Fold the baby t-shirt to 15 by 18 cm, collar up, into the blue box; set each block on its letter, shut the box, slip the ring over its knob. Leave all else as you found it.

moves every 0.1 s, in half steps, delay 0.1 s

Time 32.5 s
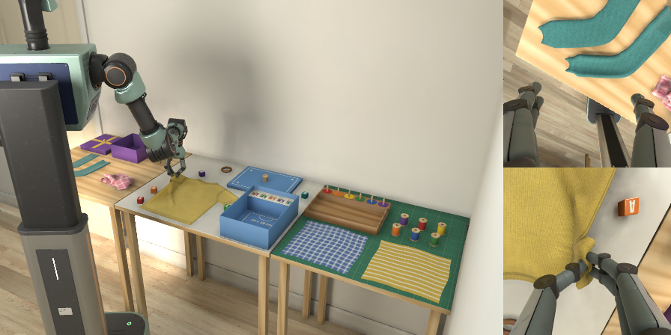C525 R418733720489599501402489516000t500493646i512506647m488506647e422666640 L273712740500600500600500504126t500575645i512426647m488426647e276661660

R519486487503520509500
R517488488503518509500
R512490492502514506500
hold
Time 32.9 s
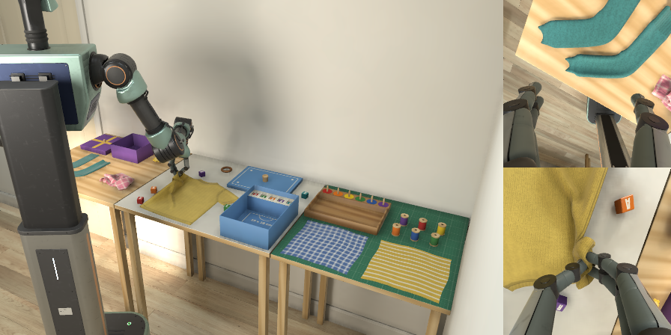C525 R422731718483598505406482529000t500493646i512506647m488506647e429663636 L273712740500600500600500504126t500575645i512426647m488426647e276661660

R501498497501502502500
hold
hold
hold
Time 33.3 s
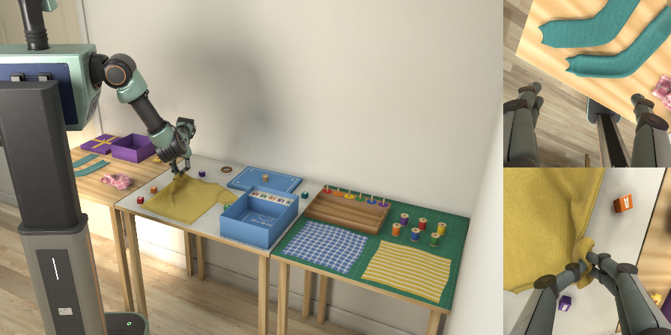C525 R423730718481598506407480532000t500493646i512506647m488506647e431662635 L273712740500600500600500504126t500575645i512426647m488426647e276661660

hold
R502496495501504502500
R508494493501510504500
R513492489504516505500
R517494488505518507500
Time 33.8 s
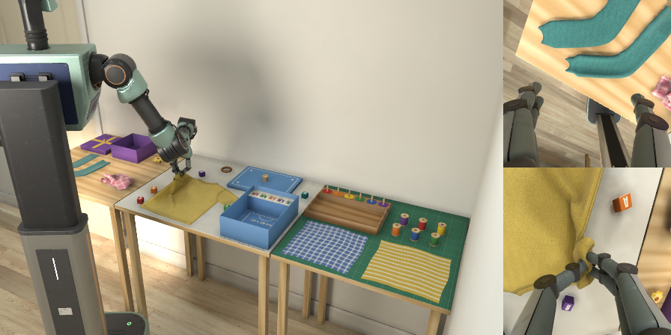C525 R424730717480598507409479536000t500493646i512506647m488506647e433662634 L273712740500600500600500504126t500575645i512426647m488426647e276661660

R522496484505522509500
R524496485506526511500
R526498482507528513500
R526502482507528513500
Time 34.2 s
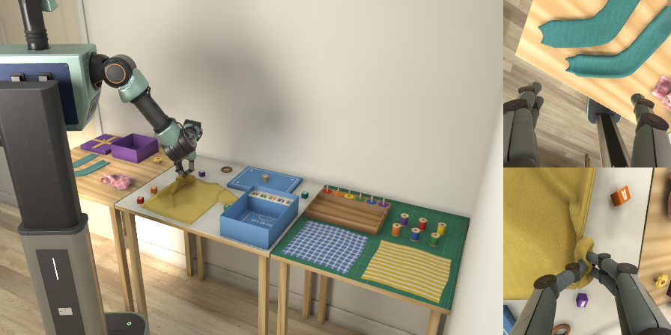C525 R428729715475596515418471550000t500493646i512506647m488506647e440658629 L273712740500600500600500504126t500575645i512426647m488426647e276661660

R524504483508526510500
R524506483507524508500
R522510484509524507500
R522512484509524507500
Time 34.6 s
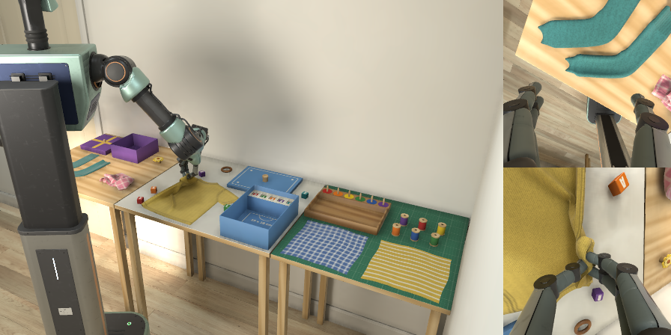C525 R434730712472593524431463562000t500493646i512506647m488506647e447653622 L273712740500600500600500504126t500575645i512426647m488426647e276661660

R518514485507522508500
R518516485507520508500
R516520486508520506500
R514522486508518504500
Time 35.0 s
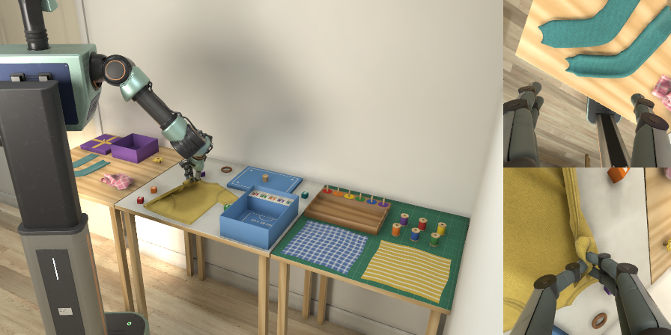C525 R438734709472590534443456570000t500493646i512506647m488506647e450650617 L273712740500600500600500504126t500575645i512426647m488426647e276661660

R511522490506516504500
R511522490505514502500
R509522490505512502500
R507520491504510501500
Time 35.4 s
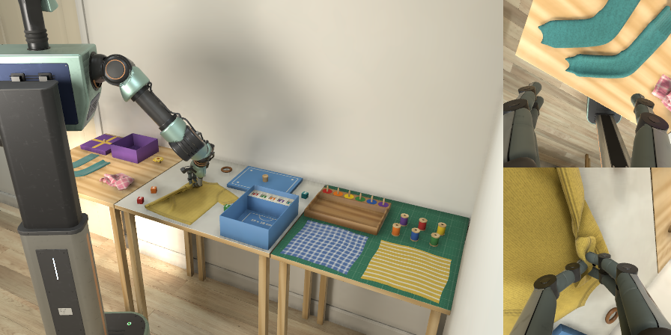C525 R441739707474588540452452574000t500493646i512506647m488506647e449650614 L273712740500600500600500504126t500575645i512426647m488426647e276661661

R504516494503506501500
R501510497503504501500
R500504500
hold
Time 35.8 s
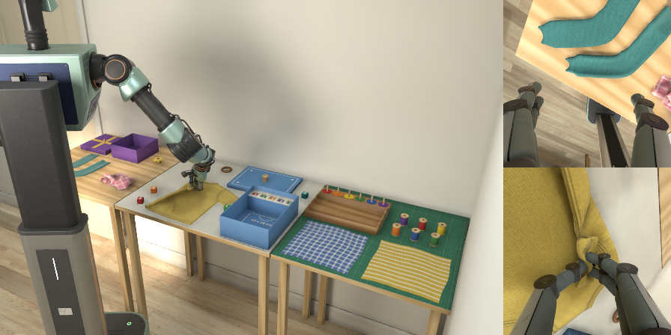C525 R442742707474586543456450575000t500493646i512506647m488506647e448651613 L273712740500600500600500504126t500575645i512426647m488426647e276661661

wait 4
R502496493t500523486i500481490m500482491
R504494488t500515491i500489494m500489494
R505494485t500497497i500505498m500504498
R505494485t500485500i500515500m500515500
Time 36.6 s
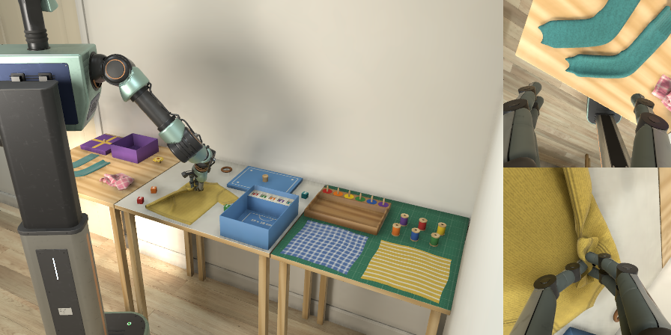C525 R442742706475586543456450575000t500493645i512506647m488506646e448651613 L273712740500600500600500504126t500575645i512426647m488426647e276661661

R505494485t500483501i500517501m500517501
R506494487t500485501i500514501
R507496485t500494500i500506500m500506500
R507496485t500498500m500501500
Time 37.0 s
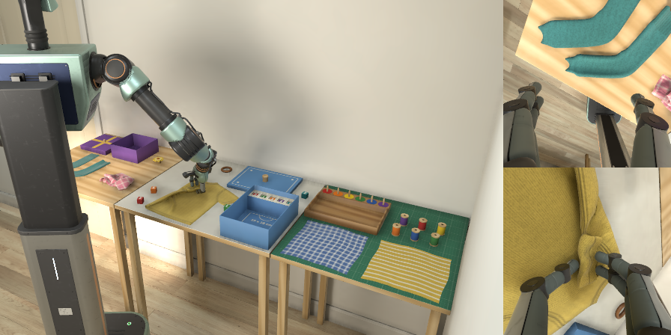C525 R444741703475586543456450574026t500478645i512521647m488521647e450648611 L273712740500600500600500504126t500575645i512426647m488426647e276661661

R507496485
R505496485t500499501
R505498485
R505496485t500500501
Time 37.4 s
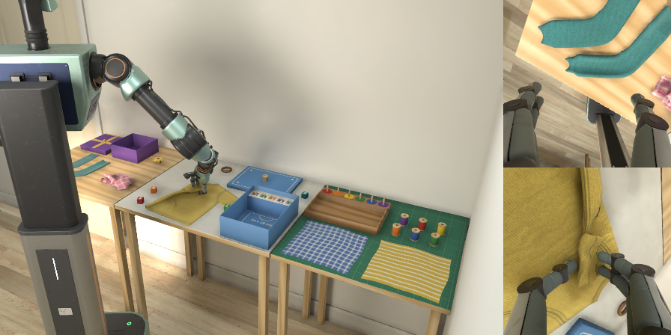C525 R446741701474586543456450575029t500476645i512523646m488523647e452646609 L273712740500600500600500504126t500575645i512426647m488426647e276661661

R507496485
R507496485
R505496485
R505496485t500500499
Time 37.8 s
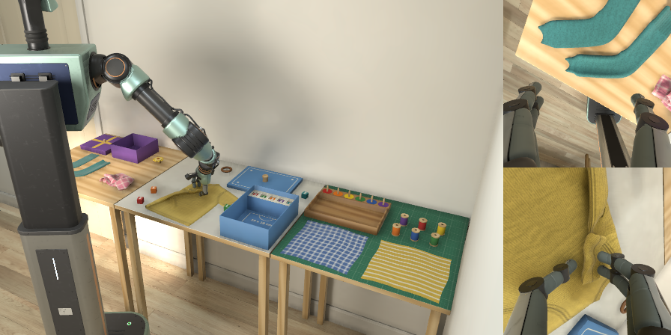C525 R447740698475586543456450575029t500476646i512523646m488523647e454644608 L273712740500600500600500504126t500575645i512426647m488426647e276661661

R505498485
R506498487
R503496490
hold
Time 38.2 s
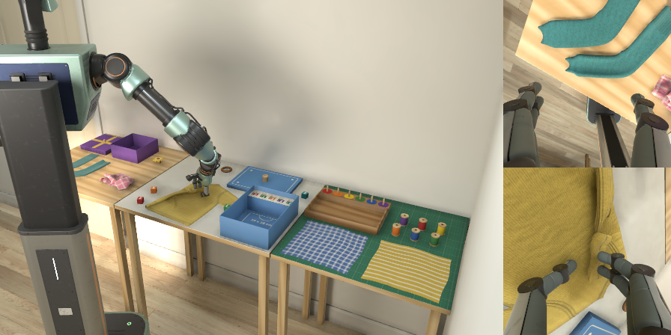C525 R449740695474586543456450575029t500476645i512523646m488523647e455642607 L273712740500600500600500504126t500575645i512426647m488426647e276661661

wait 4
R497498499
hold
hold
hold
R495486491497498497500t500495500i500505500m500505500
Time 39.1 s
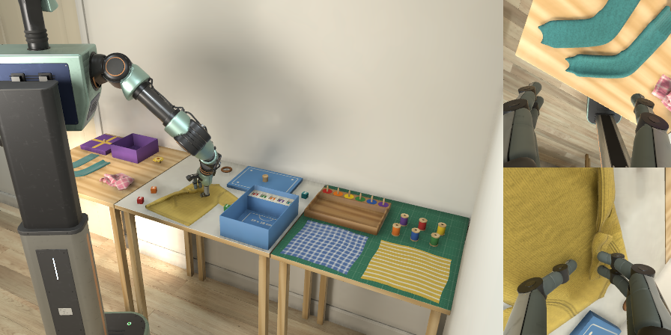C525 R449740695474586543456450575029t500476645i512523646m488523647e455642607 L273712740500600500600500504126t500575645i512426647m488426647e276661661

R491472486494496496500
R488460479490492491500
R484458472488490489500
R473464467485486488500
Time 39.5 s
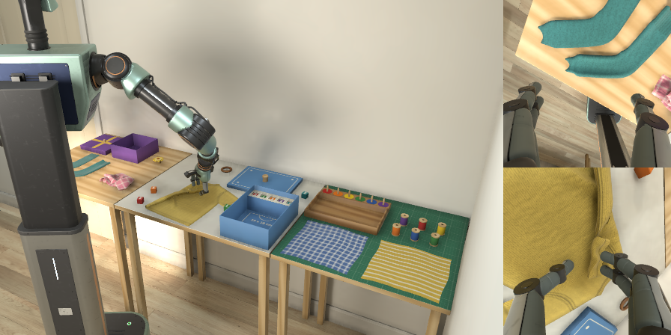C525 R447735692477590538451456575038t500472645i512527646m488527647e459636606 L273712740500600500600500504126t500575645i512426647m488426647e276661661

R462474465485484488500
R450482467485484488500
R438484469485482488500
R429486472487482488500
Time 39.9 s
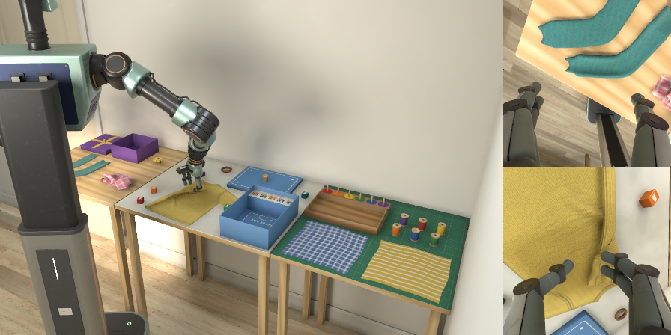C525 R439730685481595526440468573039t500471645i512528646m488527647e463630605 L273712740500600500600500504126t500575645i512426647m488426647e276661661

R426488476487484488500
R422490477485484488500
R420490478485482488500
R421492475485482488500
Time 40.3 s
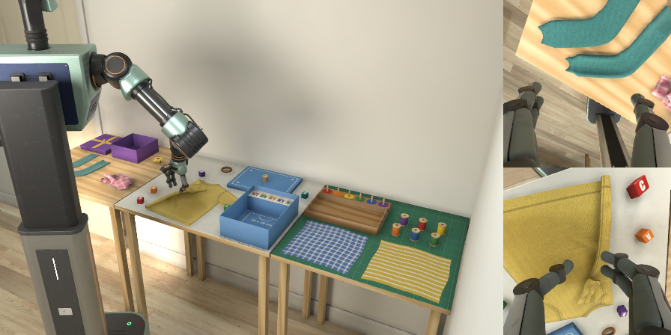C525 R424728680487598515429481568039t500471645i512528646m488527647e454641600 L273712740500600500600500504126t500575645i512426647m488426647e276661661

R425496474485484488500
R429502472488486489500
R431508473490488489500
R440516475492488490500
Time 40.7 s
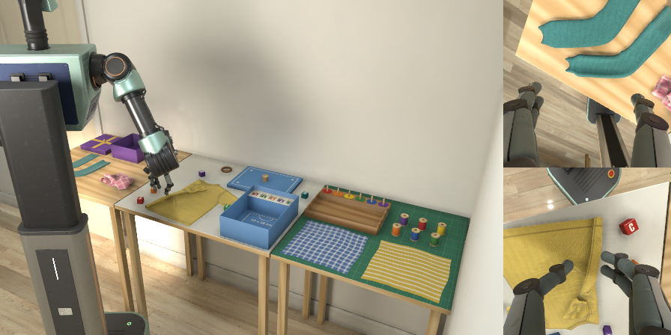C525 R409729675494600505421492560039t500471645i512528646m488528647e431657595 L273712740500600500600500504126t500575645i512426647m488426647e276661661

R447524476493490492500
R459524481495492493500
R469518485496494495500
R484510491
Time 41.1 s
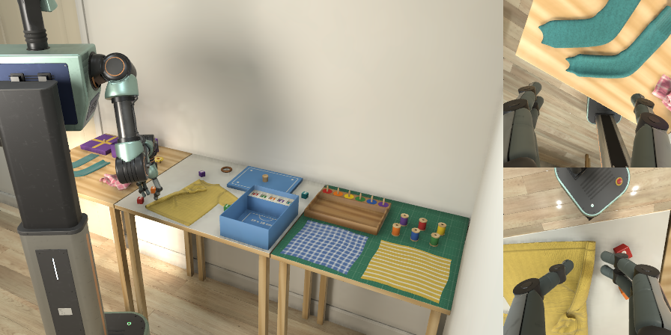C525 R399733671500600500417500555039t500471645i512528646m488528647e407663592 L273712740500600500600500504126t500575645i512426647m488426647e276661661

hold
hold
hold
hold
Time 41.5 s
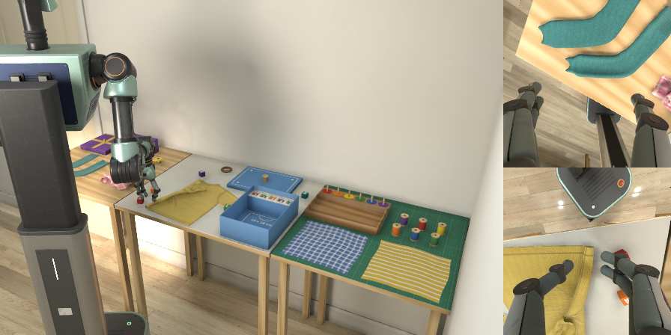C525 R398734670500600499416501554039t500471645i512528646m488528647e402663592 L273712740500600500600500504126t500575645i512426647m488426647e276661661

hold
R501500497
hold
hold
R502498499
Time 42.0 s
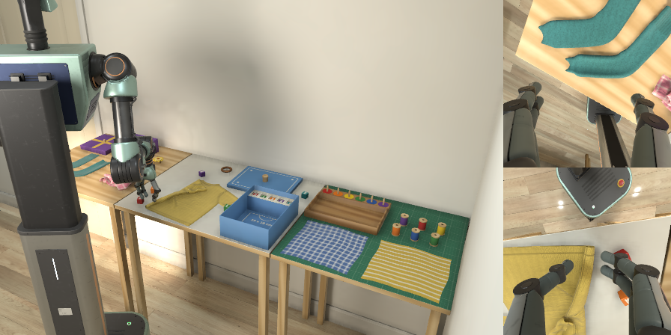C525 R398734670500600499416501555039t500471645i512528646m488528647e403663592 L273712740500600500600500504126t500575645i512426647m488426647e276661661

hold
Rt500503500i500496500m500496500
R499500498t500504500i500495500m500495500
R499504498500502500500t500504500m500495500
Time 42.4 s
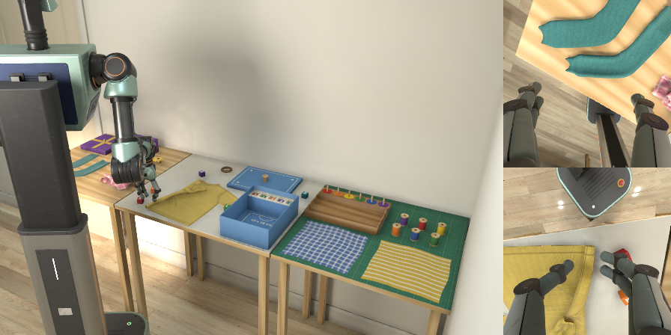C525 R398734670500600499416501555036t500473645i512526646m488526647e403663592 L273712740500600500600500504126t500575645i512426647m488426647e276661661

R497508499500506500500t500504500i500496500m500496500
R498510501500508500500t500501500i500499500m500498500
R498512501500506500500t500509497i500493498m500493498
R498512501502506499500t500502500i500498500m500498500
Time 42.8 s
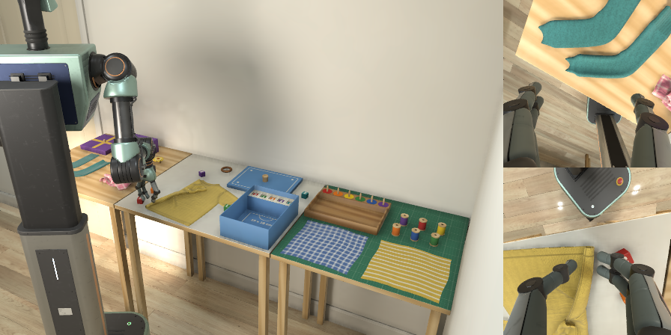C525 R398736670500600499418501558028t500477645i512522646m488521647e402664592 L273712740500600500600500504126t500575645i512426647m488426647e276661661

R497512499502506499500t500509497i500493498m500493498
R499512498500506500500t500500501i500500501m500499500
R499514498t500497502i500502501m500503501
R500514500500502500500
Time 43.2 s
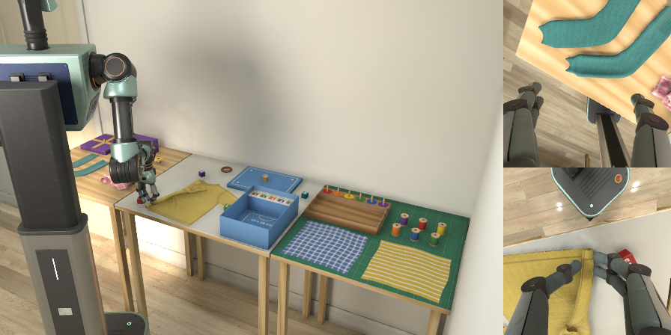C525 R398739670500600500421501561017t500482644i512518646m488516645e402664593 L273712740500600500600500504126t500575645i512426647m488426647e276661661

R499514498t500497501
R498514501
R497512499
R499510498
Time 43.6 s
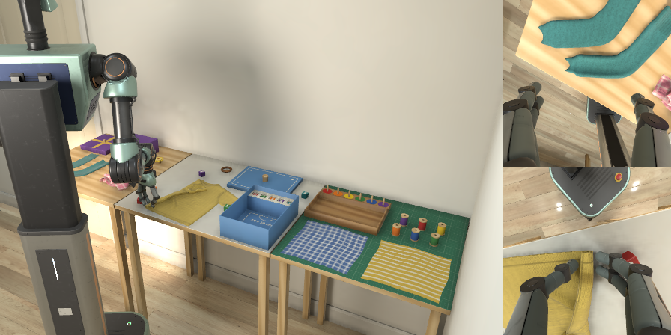C525 R397742671500600500421501561024t500478645i512520646m488520647e401664594 L273712740500600500600500504126t500575645i512426647m488426647e276661661

hold
hold
hold
R497500499t500505500i500495500m500495500
R496500501
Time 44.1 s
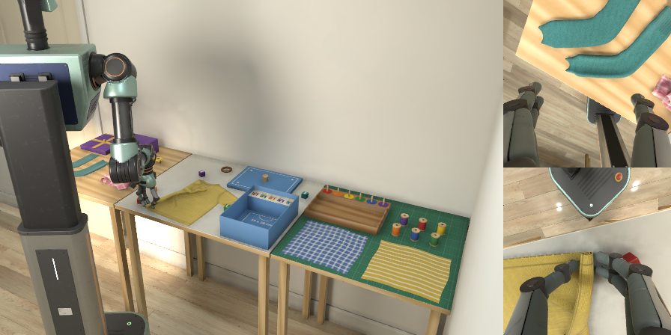C525 R398743671500600500421501561024t500479645i512520646m488520647e401664594 L273712740500600500600500504126t500575645i512426647m488426647e276661661

Rt500505500i500495500m500495500
R496498501t500505500i500495500m500495500
Rt500505500i500495500m500495500
Rt500505500i500495500m500495500
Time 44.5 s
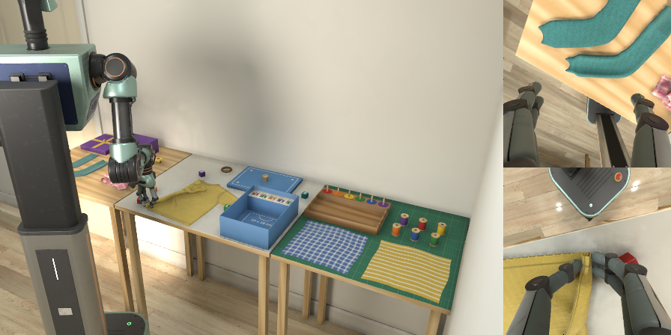C525 R397743671500600500421501561012t500485645i512514647m488514647e400665594 L273712740500600500600500504126t500575645i512426647m488426647e276661661

Rt500505500i500495500m500495500
Rt500505500i500495500m500495500
Rt500505500i500495500m500494500
Rt500505500i500495500m500494500
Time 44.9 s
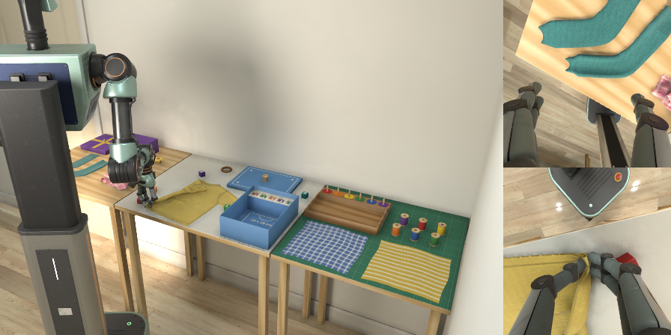C525 R397743671500600500421501561001t500490646i512508647m488509647e400665595 L273712740500600500600500504126t500575645i512426647m488426647e276661661

Rt500506500i500494500m500494500
Rt500505499i500493499m500493499
Rt500507497i500494498m500494498
Rt500518491i500486493m500486493
Rt500526485i500480489m500479489
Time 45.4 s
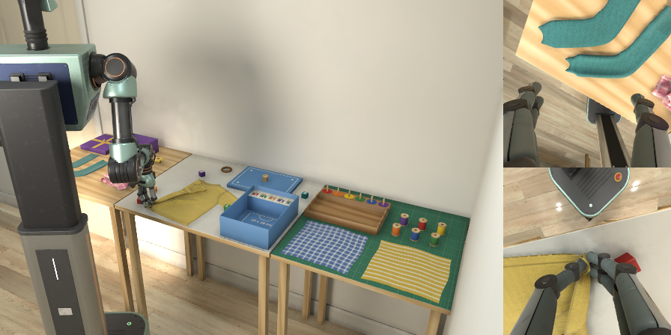C525 R397743671500600500421501561000t500492647i512506648m488505648e400665595 L273712740500600500600500504126t500575645i512426647m488426647e276661661

Rt500528483i500478488m500478488
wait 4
R501496497503500501500
R503492497503500503500
R506488494505500507500
R510486492507498508500
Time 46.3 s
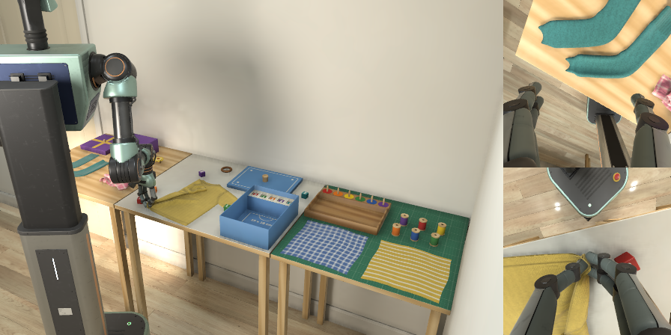C525 R397742671499600501421499561000t500493646i512506648m488505648e401664594 L273712740500600500600500504126t500575645i512426647m488426647e276661661

R511486490508498510500
R513486489510498511500
R515488488511498513500
R514490486512496515500
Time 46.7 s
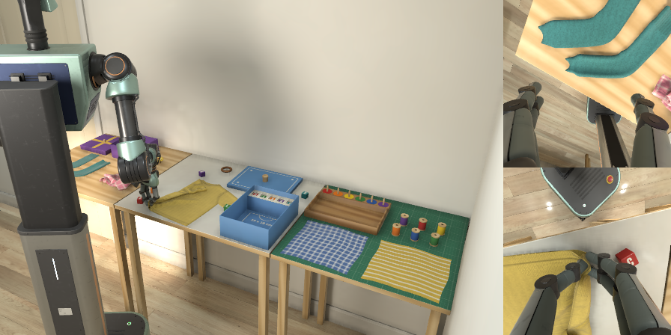C525 R399740669492599507421489560000t500493646i512506648m488505648e409661590 L273712740500600500600500504126t500575645i512426647m488426647e276661661

R514492486510496516500
R514494486510496516500
R515496488512496515500
R514498486511498513500
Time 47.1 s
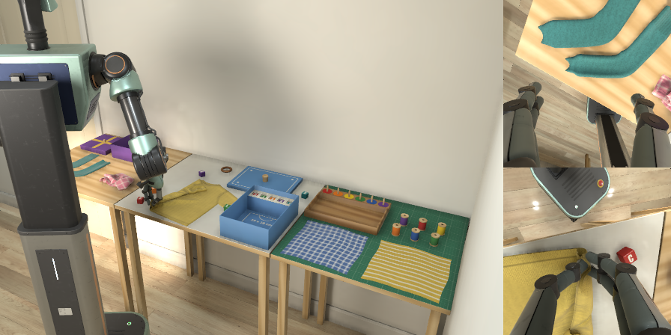C525 R402738667481597514421476556000t500493646i512506648m488505648e423655586 L273712740500600500600500504126t500575645i512426647m488426647e276661661

R512500487509498514500
R512502487510496516500
R512504487512496515500
R515506488512496515500
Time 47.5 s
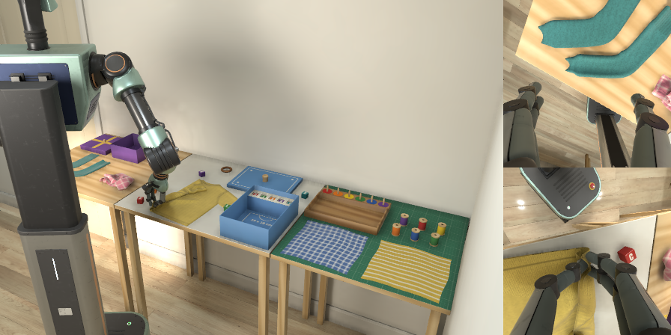C525 R404739665472594519423466553000t500493646i512506648m488505648e434648584 L273712740500600500600500504126t500575645i512426647m488426647e276661661

R513508489509498514500
R511510490508498510500
R506508492505498507500
R504506494504498505500
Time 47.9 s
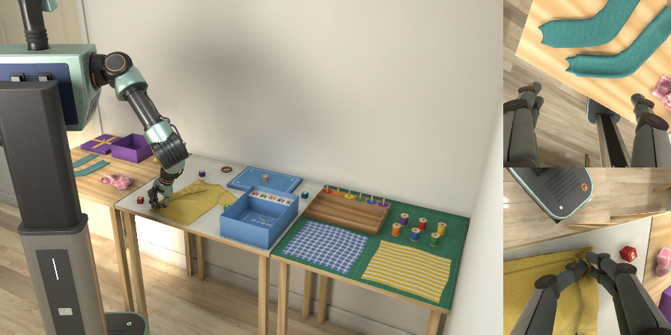C525 R407741663462589525425455549000t500493646i512506648m488505648e440644584 L273712740500600500600500504126t500575645i512426647m488426647e276661661

Rt500527484
hold
R497500499
hold
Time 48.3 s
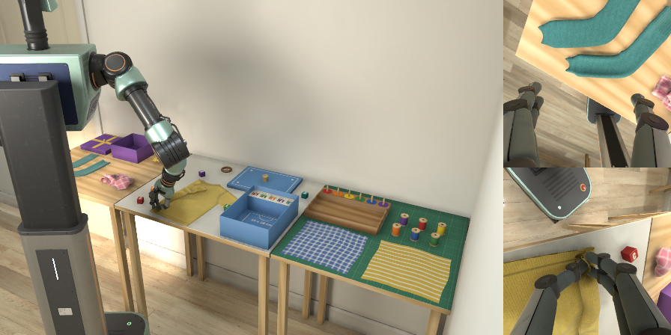C525 R407741663460588526426453548000t500493646i512506648m488505648e441643584 L273712740500600500600500504126t500575645i512426647m488426647e276661661

hold
R499498498
Rt500522488i500483491m500483491
Rt500507495i500496496m500497496
Rt500492499i500509499m500510499
Rt500488499i500512499m500513499
Rt500486500i500513500m500514500
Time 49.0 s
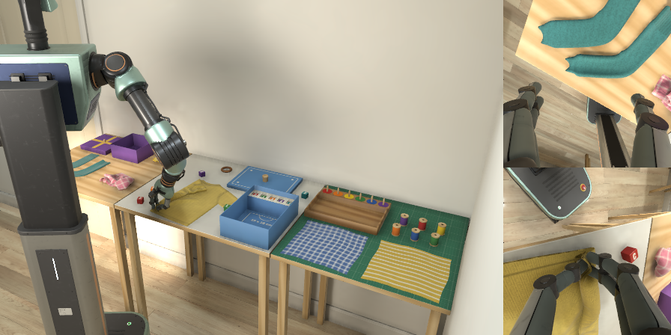C525 R407741663460588526426453548000t500492645i512508646m488507646e441643584 L273712740500600500600500504126t500575645i512426647m488426647e276661661

Rt500493500i500507500m500507500
Ri500502500
hold
Rt500500501m500499500
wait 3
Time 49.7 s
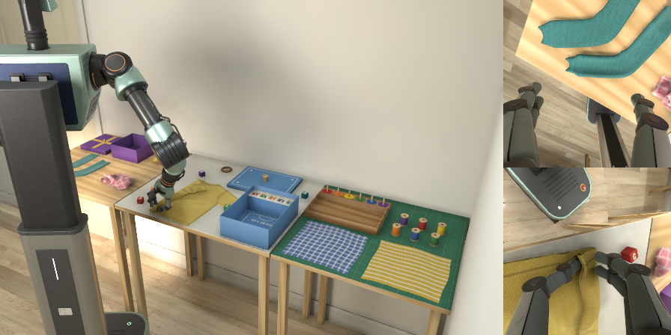C525 R407741663461588526426453548019t500481645i512518646m488518646e441643584 L273712740500600500600500504126t500575645i512426647m488426647e276661661

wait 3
R497500499
hold
hold
R502488495t500496500i500502500m500502500
R507476491t500488500i500508500m500509500
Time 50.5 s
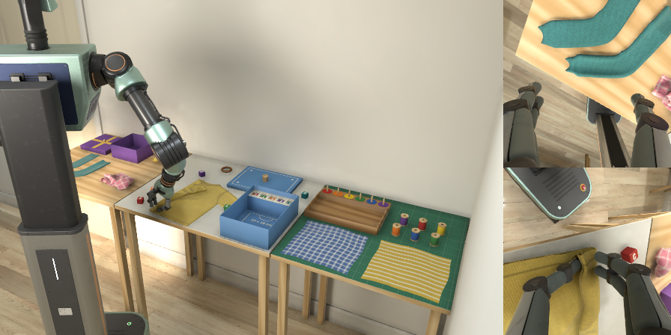C525 R407741663461588526426453548019t500482645i512518646m488518646e440644584 L273712740500600500600500504126t500575645i512426647m488426647e276661661

R515466488t500490500
R521462488499502498500t500495500
R532462489494506494500
R542466493490512489500
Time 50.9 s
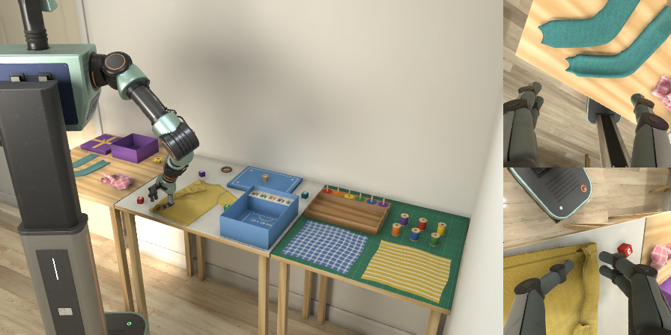C525 R411735661462589525426454549037t500472646i512526646m488526646e449636585 L273712740500600500600500504126t500575645i512426647m488426647e276661661

R554468504486514486500
R563470511486514486500
R570474518486514486500
R573478521486514486500
